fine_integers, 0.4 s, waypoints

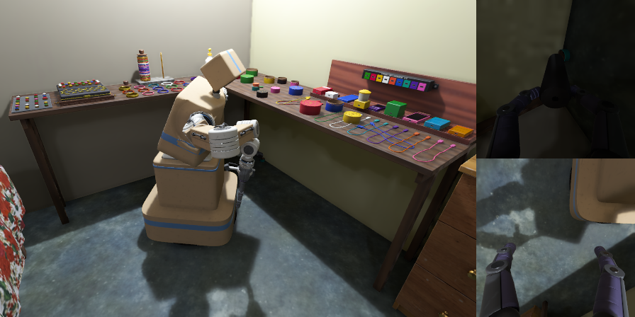R 299 -339 457, -14 0 -99, 0 100 0, 126, tips 0 -74 146, 0 74 147. L 337 640 151, 28 81 -52, -29 -45 -85, 43, tips 0 30 146, 0 -29 146. Base. Camera 352 -1247 1142, -6 87 -49, 100 9 3
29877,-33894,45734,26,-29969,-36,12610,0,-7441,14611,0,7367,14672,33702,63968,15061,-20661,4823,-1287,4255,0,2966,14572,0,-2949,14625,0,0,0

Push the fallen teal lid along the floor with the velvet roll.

29903,-33852,45676,27,-29963,-34,12610,0,-7436,14613,0,7361,14675,33931,64232,14999,-20606,4889,-1357,2849,0,1007,13965,0,3,13537,7,13,-1
